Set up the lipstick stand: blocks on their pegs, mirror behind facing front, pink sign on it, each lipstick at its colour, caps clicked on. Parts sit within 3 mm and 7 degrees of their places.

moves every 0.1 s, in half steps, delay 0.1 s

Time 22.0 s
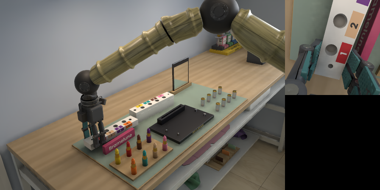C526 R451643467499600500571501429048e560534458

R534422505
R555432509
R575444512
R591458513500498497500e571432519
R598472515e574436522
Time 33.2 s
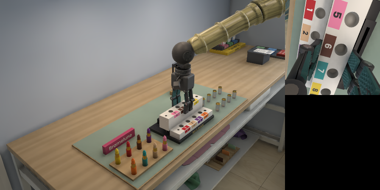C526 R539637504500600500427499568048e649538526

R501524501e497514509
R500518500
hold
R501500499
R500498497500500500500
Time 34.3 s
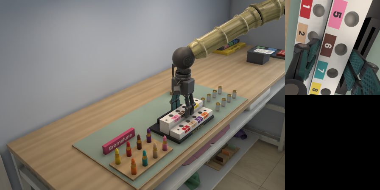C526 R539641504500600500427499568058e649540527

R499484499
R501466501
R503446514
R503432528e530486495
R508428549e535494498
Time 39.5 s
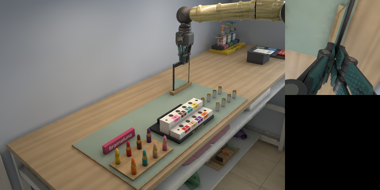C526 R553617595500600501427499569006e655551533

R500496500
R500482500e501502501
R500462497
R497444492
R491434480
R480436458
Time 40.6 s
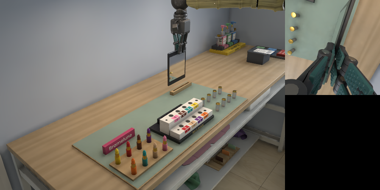C526 R543596573500600502427499569006e654539527

R455488400
R455492400e481482487
R454496401e479486490
R455502403
R458504406
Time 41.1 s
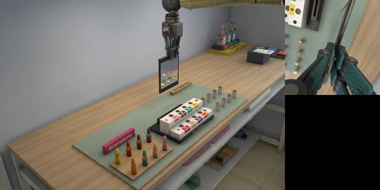C526 R531595547500600502427499569006e648533523

R461508411
R465510427e474494492
R474514444e479500496
R483516463
R491512477
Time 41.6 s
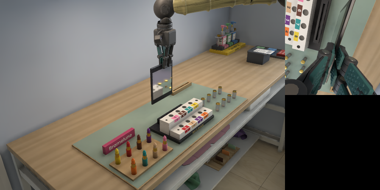C526 R523599529500600501427499569006e642530520

R497506489
hold
hold
hold
R508498489
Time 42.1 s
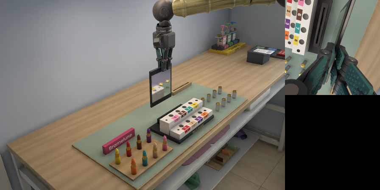C526 R522600528500600501427499569006e642530520

R520500480500498500500
R531504471
R536506466
R535508467
R529510470e527504507
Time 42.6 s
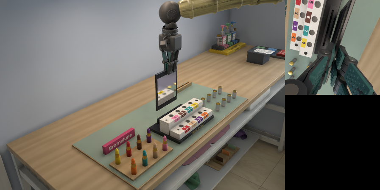C526 R530601521500600501427499568006e649528520

R518512481e516508507
R510516490499498499500
R504518496
R500520497
R499526499
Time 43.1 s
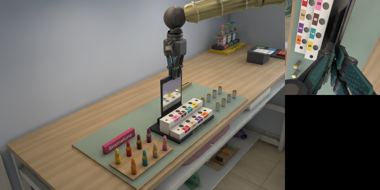C526 R533606518501600501426500567006e651530521

R500532500
R500532500
R500526500
R500512497
R500502497
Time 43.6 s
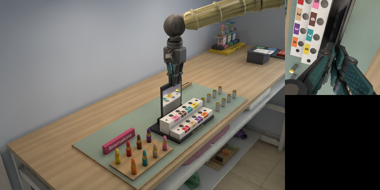C526 R533613518501600501426500567006e650532522

hold
hold
R500500500500500500530
hold
hold
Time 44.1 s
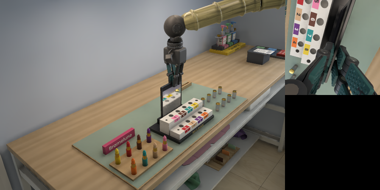C526 R533613518500600501426500567029e650532522

hold
hold
hold
R497490497
R494474494e500496497
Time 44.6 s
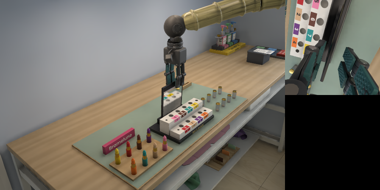C526 R533613518500600501426500567036e650531522

R481460485e489490492
R466454472e469482483
R442458457e447476476
R424470443e426478472
R416488434e415484470
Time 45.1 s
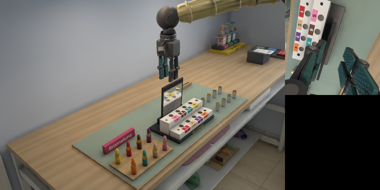C526 R521603510501600501426500567036e639527517

R414502433e412492470
R416514434e412500470
R416524434e412504470
R419534437e413510471
R422544440500498503500e416516471
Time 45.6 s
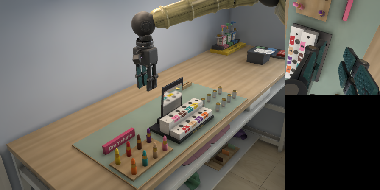C526 R498607492501600501426500567036e615527509

R426556444e421524475
R433566448e422530477
R442574457e432534481
R453582465e440540486
R469578475
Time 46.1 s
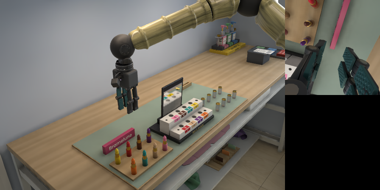C526 R481625479501600501426500567036e595535503

R483570486
R491554494
R497538497
R499522499
hold
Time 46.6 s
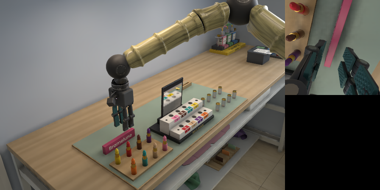C526 R478638477500600501426499567036e589540502

hold
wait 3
R503500500
hold
R501500501
hold
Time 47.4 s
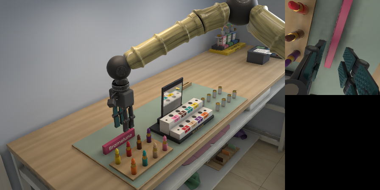C526 R479638477500600501426499567036e589540502

hold
R499514499
R500530497e493518507
R501546499
R500548500
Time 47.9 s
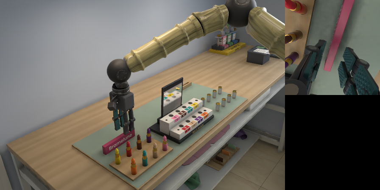C526 R479644477500600501426499567036e588543503

R500540500
R499526499
R500512500
hold
hold
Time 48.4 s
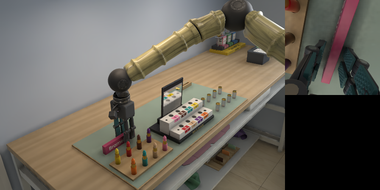C526 R479650477500600501426499567036e586546503

hold
R500498500500500500464
hold
hold
hold
R500498500
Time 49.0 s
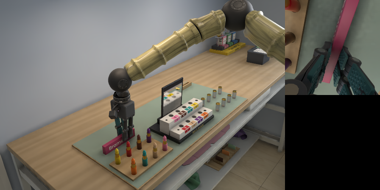C526 R479650477500600501426499567015e586546503

R506486506
R513470515e523490511
R526452528e540482519
R537442542
R546434553
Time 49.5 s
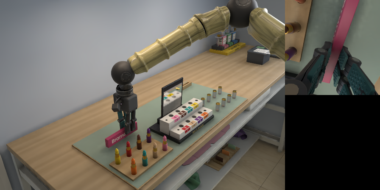C526 R484641484499600501426499567015e594541507

R550430557499502499500
R550430560e570474526
R552432562e570480526
R552434562e570478520
R552432562e568478516
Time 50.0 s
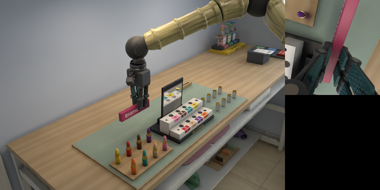C526 R498623500500600500426499567015e613534513

R554434562e568480516
R554436562e567484515
R554436565e565486513
R553438563501502499500e562488514
R552442562
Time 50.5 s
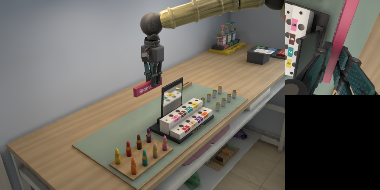C526 R513606517500600501426499568015e631530517

R547448557
R540458548
R533470538
R523486528
R514494517e516508507
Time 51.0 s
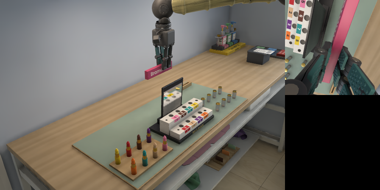C526 R523596529500600501427500568015e642528519

R507498507500500500500e509508506
R501500501
hold
hold
hold
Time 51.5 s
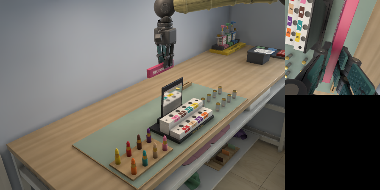C526 R524596530500600501427500568015e643529519

R511502489501500501500
R525504477
R538504464503500503500
R541506459501500504500
R539510460501500504500e547498504
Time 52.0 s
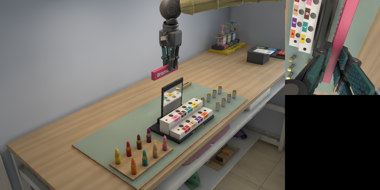C526 R531598523498600503427496568015e651527519

R535512467501500501500e540504505
R522514480501500501500
R510514487
R503518494
R499522499
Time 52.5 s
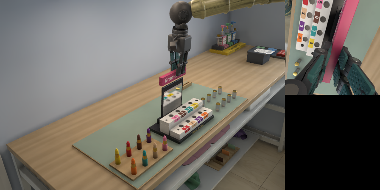C526 R536602518496600504427495568015e657528520

R499524501
R500522500
R500518500
R499512499
R499506499
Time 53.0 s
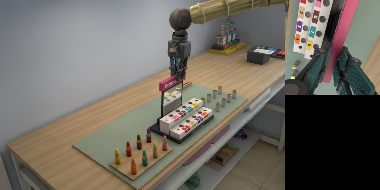C526 R536607519496600504427495568015e656529521

hold
hold
R497502503499500499500
R494502506497500497500
R492502506496500496500
R492502506496500496500
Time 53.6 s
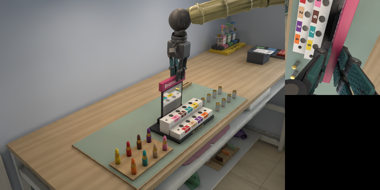C526 R535607519498600503427496568015e654529521

R494500503497500497500
R499500501
hold
hold
hold
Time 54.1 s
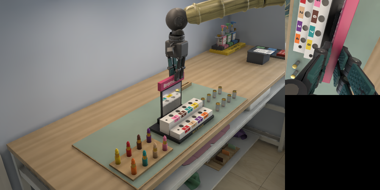C526 R534607520499600501427499568015e653530521

R497502500500500500510
R499502499500500500507
hold
R500498500
R499488499
R497474497e501496499
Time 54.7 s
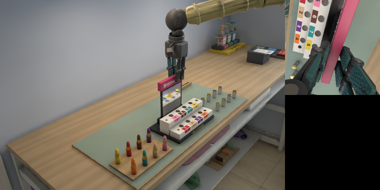C526 R534607520500600501427499568022e653530521

R493458490500504500500e499490493
R489450483500510500500
R477452466500518500500
R466462449500526500500
R458476440500532500500e456466471
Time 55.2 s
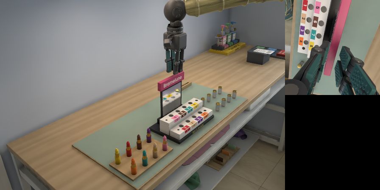C526 R530596515499600501434499575022e649523516

R456492437500536500500e450470471
R454504435500538500500e447472468
R454512433500538500500e444476465
R454516433500536500500
R455522434500536500500
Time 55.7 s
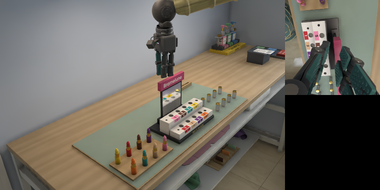C526 R518596498500600501462499593022e634516507

R455526437499536501500
R457528435499536501500e443486467
R457530435500536500500e442488465
R455532437500534500500e440488461
R456532437499534501500e442490457
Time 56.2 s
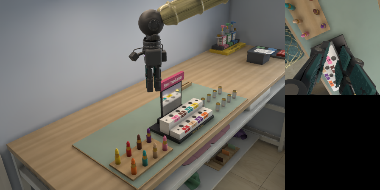C526 R507604481500600501495499600022e618511496

R458534437499534501500e443492455
R458536437500534500500e442494454
R457538438500534500500e437496453
R457540438501534501500e439498451
R457540438500534503500
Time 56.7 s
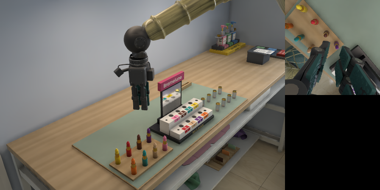C526 R495613464500600501527499596022e602510483

R458542440499534501500
R460544441500534500500
R460546441500532500500
R463542444499530501500e447512454
R468540452499528501500e454514461
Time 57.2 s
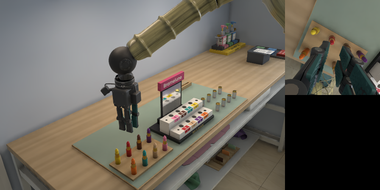C526 R483625448500600501555499584022e586512469

R474536463501522501500e461512465
R480528472501516501500
R488520480499510501500
R496514490
R499506499500502500500
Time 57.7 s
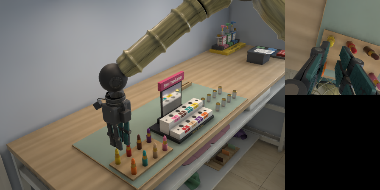C526 R478633440500600500568500574022e579514463

hold
hold
hold
R500512497500500500507
R499526496
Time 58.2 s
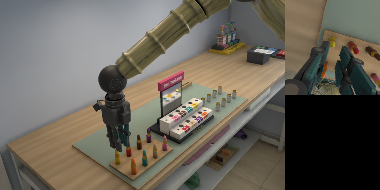C526 R478634440500600501568500573022e578515462

R497540494
R497546494
R499548496
R500544497e483522506
R500534500e487518507
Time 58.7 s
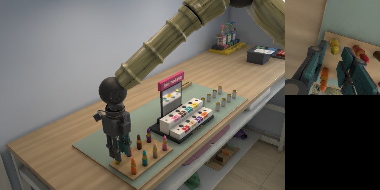C526 R477645438500600501568499573029e573520462

R500522500
hold
hold
hold
hold
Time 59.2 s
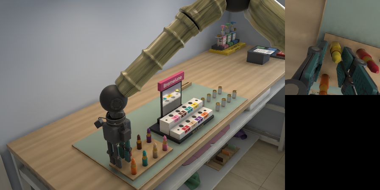C526 R477649438500600501568500573029e571521462

R500500500500500500471
hold
hold
hold
hold
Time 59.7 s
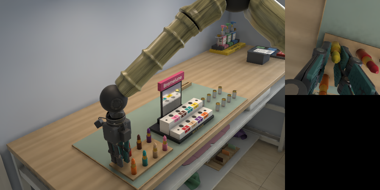C526 R477649438500600501568500573017e571521462

hold
R500490500
R500474500
R503452503
R507430507
R520420520e548462516
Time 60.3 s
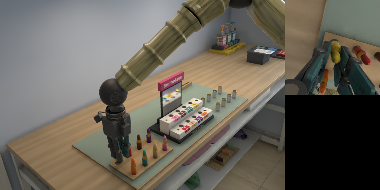C526 R478640439500600501568500573017e576516462

R536422535e561462529
R550434552
R561446563
R569460570
R573470574e577476550
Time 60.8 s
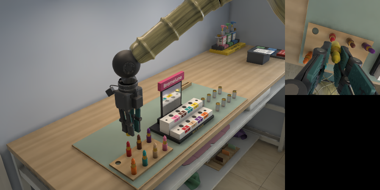C526 R492623453499600501568500573017e595506471

R574480576
R574488578
R574492576e575488546
R574494576e575494546
R574498578e575496543
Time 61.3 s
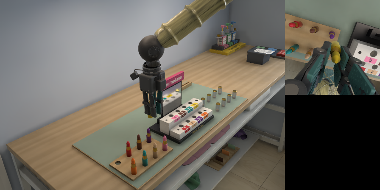C526 R512620474499600501568500573017e616502484

R574502578e574498539
R574504576e574500539
R574508576e574504536
R574510576e572508535
R574512576e572510535
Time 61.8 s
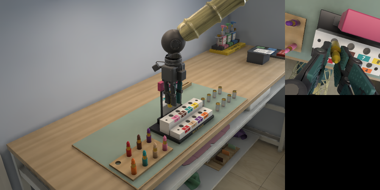C526 R532621495499600500568500573017e636503494

R573516574
R570518571
R561518560e554514525
R550518549e544516524
R534518536
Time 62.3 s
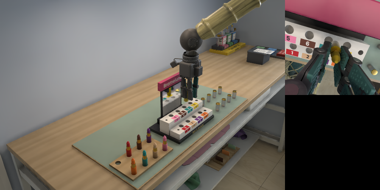C526 R549626512500600500568500573017e652507502

R520516522
R510510510
hold
hold
hold
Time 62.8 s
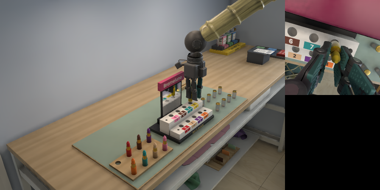C526 R552629515500600501568499573017e654508504

R499508499499500499500
R499516499
R500522500
R500524500
R500520497
R499514499
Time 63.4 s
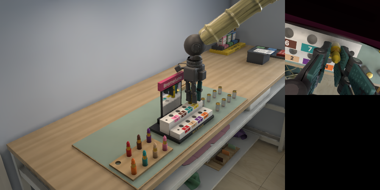C526 R552634516501600500568500573017e651510505

hold
hold
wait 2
R501500499500500500512
hold
hold
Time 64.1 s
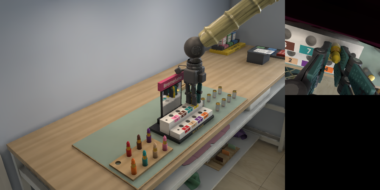C526 R552635515500600500568500573025e651510505

hold
R499492499
R499476499e513498498
R499454499e521492493
R500434500e527484487
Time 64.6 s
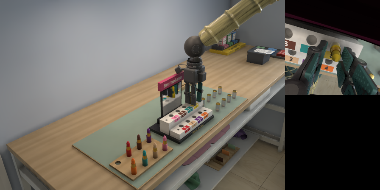C526 R552632515501600500568500573030e653509504

R496428493e524480481
R487434482e513480479
R476446465e494478475
R464458445e474476472
R454472427e459476468
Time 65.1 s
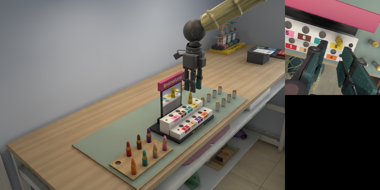C526 R549615510500600500568500573030e654503498

R448486416e446478467
R444498411e437482467
R444506411e435486467
R444512414e435488467
R445516413e432492467
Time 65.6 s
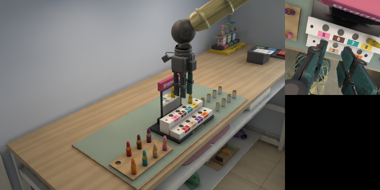C526 R535613488501600501568499573030e638498488

R445520413e430494465
R447524414e429498464
R444526414e427500463
R445528416e427502463
R448530416e427504460
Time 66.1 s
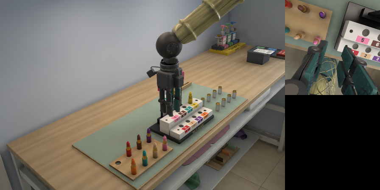C526 R520619464501600501568499573030e618497478

R447532417500500503500e427508457
R450534420e430512457
R453534426e433514460
R460534435e440514464
R467530448e450514471
